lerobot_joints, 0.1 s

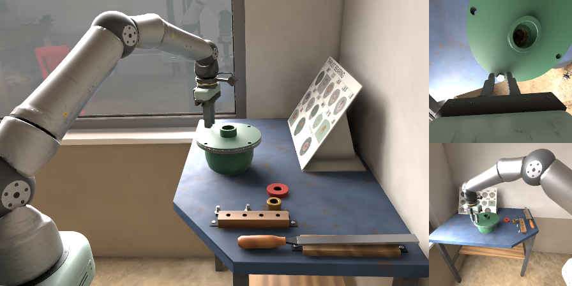R joints 26 52 -2 60 1 68 -102, 637 -303 128, 0 0 -100, -96 26 0, 26. Torso joints 518. Camera -461 -428 553, 91 9 -41, 8 -100 -5
{"j1.pos": 26.1, "j2.pos": 51.9, "j3.pos": -1.6, "j4.pos": 60.4, "j5.pos": 1.4, "j6.pos": 67.8, "j7.pos": -102.3, "grip.pos": 24, "t1.pos": 518.1}

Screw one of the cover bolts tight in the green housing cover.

{"j1.pos": 26.3, "j2.pos": 52.0, "j3.pos": -1.2, "j4.pos": 60.5, "j5.pos": 1.2, "j6.pos": 67.7, "j7.pos": -112.7, "grip.pos": 24, "t1.pos": 519.8}
